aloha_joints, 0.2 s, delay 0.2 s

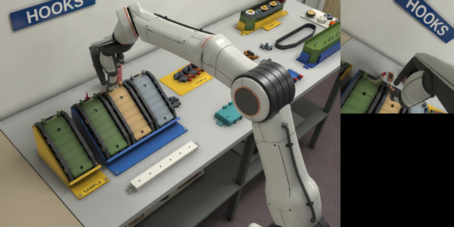R joints 15 24 75 -18 55 -8, 754 -171 992, -5 3 -100, 94 -34 -6, 6, tips 21 47 177, 22 86 178, 9 62 105, -14 57 93, -30 55 85. Torso joints 395. Camera 83 585 1773, 37 -65 -67, -84 -54 6
[0.260, 0.427, 1.312, -0.309, 0.954, -0.137, 0.04, 0.021, 0.047, 0.177, 0.022, 0.086, 0.178, 0.009, 0.062, 0.105, -0.014, 0.057, 0.093, -0.030, 0.055, 0.085, 0.395]

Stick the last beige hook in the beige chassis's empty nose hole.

[0.260, 0.468, 1.056, -0.382, 1.215, -0.232, 0.05, 0.022, 0.047, 0.177, 0.022, 0.086, 0.178, 0.009, 0.062, 0.105, -0.014, 0.057, 0.093, -0.030, 0.055, 0.085, 0.395]
